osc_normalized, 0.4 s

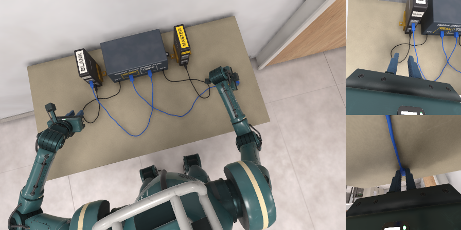R 456 -422 20, -3 -58 -82, 100 -4 -1, 13. L 461 290 187, 54 -12 -83, -22 -98 0, 26. Base. Camera 216 -47 1054, 16 -4 -99, -26 -97 -1

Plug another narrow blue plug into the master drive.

[-0.167, 0.091, 0.116, 0.014, -0.008, 0.581, 0.99, 0.000, 0.000, 0.000, 0.000, 0.000, 0.000, 0.53, 0.000, 0.000, 0.000]
